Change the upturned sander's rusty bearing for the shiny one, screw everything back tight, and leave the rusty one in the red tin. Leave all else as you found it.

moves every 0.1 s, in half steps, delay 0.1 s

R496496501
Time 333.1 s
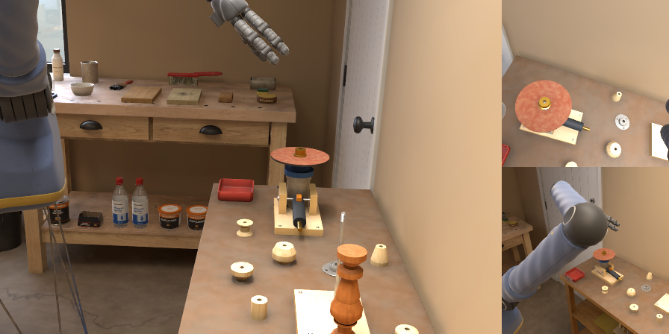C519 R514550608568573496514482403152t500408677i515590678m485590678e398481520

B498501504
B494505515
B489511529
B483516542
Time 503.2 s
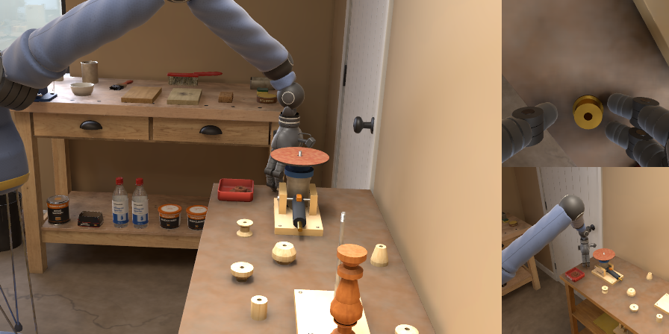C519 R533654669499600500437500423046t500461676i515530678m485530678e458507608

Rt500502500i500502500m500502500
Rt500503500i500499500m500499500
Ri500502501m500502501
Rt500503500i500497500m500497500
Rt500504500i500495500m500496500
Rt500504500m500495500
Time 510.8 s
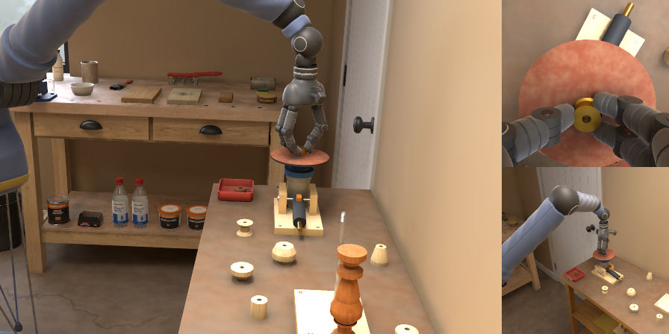C519 R538612627500600500405500469016t500479676i515517678m485518678e435489589

R496498499500604498500
R496498499500604498500
R498498500502604500500
R498498500502604500500
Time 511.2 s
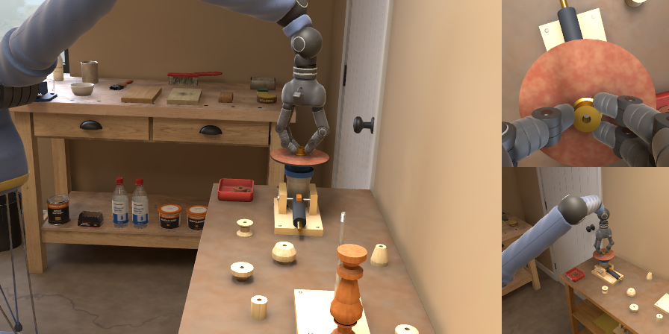C519 R537612627500600500411500545016t500479676i515517678m485518678e438498580

R496498501500602498500
R496498501500600498500
R498498502500600500500
R498498502500600500500e519536491
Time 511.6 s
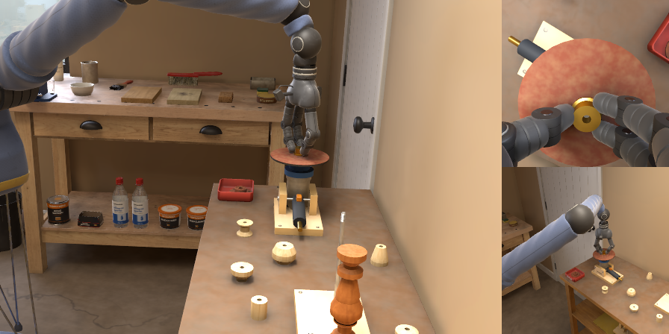C519 R537612627500600500466500594016t500479676i515517678m485518678e440507574

R498498502500596500500
R498498502500592500500
R498498502500588500500e508508503
R498498502500588498500e503496508
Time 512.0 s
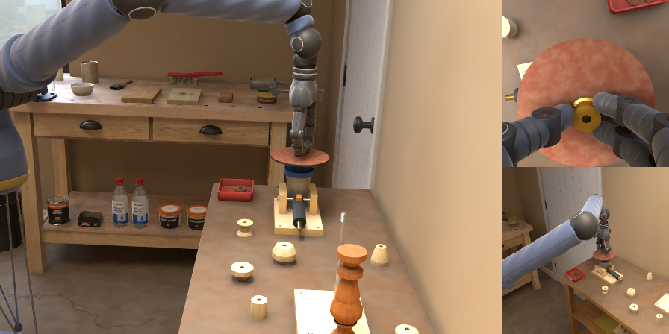C519 R537612627499600500536500593016t500479676i515517678m485518678e443514571

R498496502500588498500
R498496502500586500500e507502507
R498496502500586500500e507496511
R498496502500588500500
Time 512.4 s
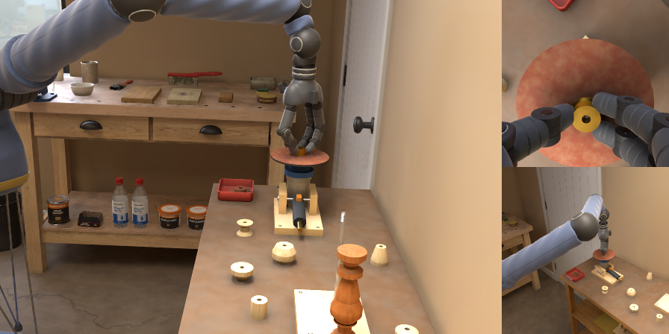C519 R537612627500600500585500552016t500479676i515516678m485518677e442513571

R498496502502588500500e508510503
R498496500502586500500e505496509
R498496502500590500500
R498496502500596500500e515526496
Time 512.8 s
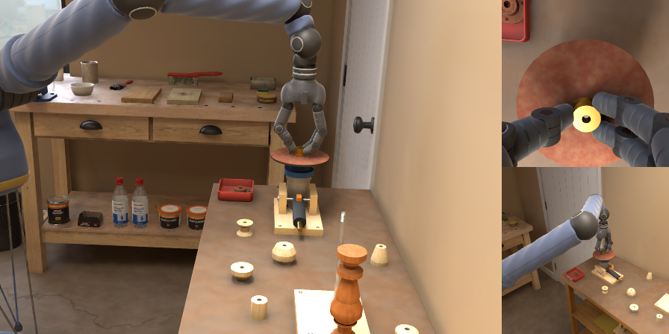C519 R537612627500600500600500498016t500479676i515516678m485518677e442513571

R498496502502576500500
R498496502500538500500
hold
hold
